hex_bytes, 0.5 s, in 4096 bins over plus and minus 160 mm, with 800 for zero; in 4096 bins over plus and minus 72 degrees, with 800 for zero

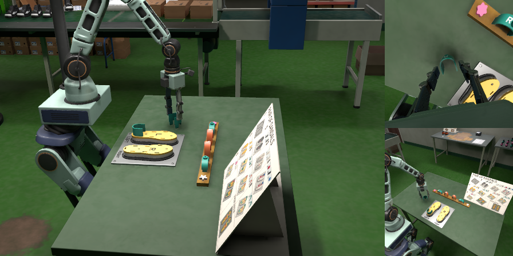R -96 731 1675, 0 100 0, 61 0 -80, 61. Base. Camera 1616, -1 43 90, 100 3 0

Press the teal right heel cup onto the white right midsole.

7FC8008D08008008008EC800800800
